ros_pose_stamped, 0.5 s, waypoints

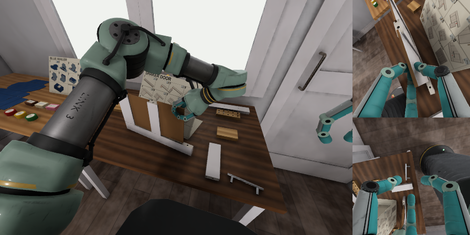R 382 -263 338, 0 0 -100, -75 66 0, 45, tips 0 -31 146, 27 16 146, -26 15 146. L 524 145 233, 15 72 -68, 98 -17 4, 1, tips 0 14 146, 5 -2 145, -5 -2 144. Base. Head 16 38. Camera 109 23 548, 75 22 -62, 28 -96 0
right_pose: {position: {x: 0.3821, y: -0.2634, z: 0.3378}, orientation: {x: -0.415, y: 0.910, z: 0.000, w: 0.001}}
right_gripper: {position: 0.0455}
right_thumb: {thumb_x: 0.0000, thumb_y: -0.0310, thumb_z: 0.1464}
right_index: {index_x: 0.0266, index_y: 0.0159, index_z: 0.1463}
right_middle: {middle_x: -0.0263, middle_y: 0.0151, middle_z: 0.1462}
left_pose: {position: {x: 0.5245, y: 0.1451, z: 0.2329}, orientation: {x: -0.696, y: -0.597, z: -0.318, w: 0.241}}
left_gripper: {position: 0.0005}
left_thumb: {thumb_x: 0.0000, thumb_y: 0.0144, thumb_z: 0.1459}
left_index: {index_x: 0.0049, index_y: -0.0016, index_z: 0.1447}
left_middle: {middle_x: -0.0048, middle_y: -0.0021, middle_z: 0.1441}
base: {forward: 0.0000, left: 0.0000, turn_left: 0.000}
head: {pan: 0.286, tilt: 0.663}

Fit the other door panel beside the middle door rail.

right_gripper: {position: 0.0454}
right_index: {index_x: 0.0270, index_y: 0.0161, index_z: 0.1463}
right_middle: {middle_x: -0.0261, middle_y: 0.0152, middle_z: 0.1461}
left_pose: {position: {x: 0.5222, y: 0.1456, z: 0.2311}, orientation: {x: -0.702, y: -0.589, z: -0.321, w: 0.238}}
left_gripper: {position: 0.0187}
left_thumb: {thumb_x: 0.0000, thumb_y: -0.0076, thumb_z: 0.1330}
left_index: {index_x: -0.0203, index_y: 0.0117, index_z: 0.1234}
left_middle: {middle_x: 0.0190, middle_y: 0.0109, middle_z: 0.1249}
base: {forward: 0.0000, left: -0.0001, turn_left: 0.000}
